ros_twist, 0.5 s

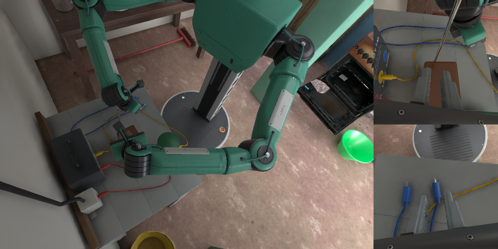R 480 -140 51, -50 2 -86, 4 100 1, 25. L 657 -21 187, -31 -64 -71, -91 42 1, 16. Base. Camera 833 242 923, -44 -16 -88, -63 76 18

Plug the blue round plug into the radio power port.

right_twist: {linear: {x: -0.030, y: 0.004, z: -0.065}, angular: {x: 0.00, y: 0.00, z: 0.00}}
right_gripper: {position: 0.025}
left_twist: {linear: {x: 0.000, y: 0.000, z: 0.000}, angular: {x: 0.00, y: 0.00, z: 0.00}}
left_gripper: {position: 0.016}
cmd_vel: {linear: {x: 0.000, y: 0.000}, angular: {z: 0.000}}
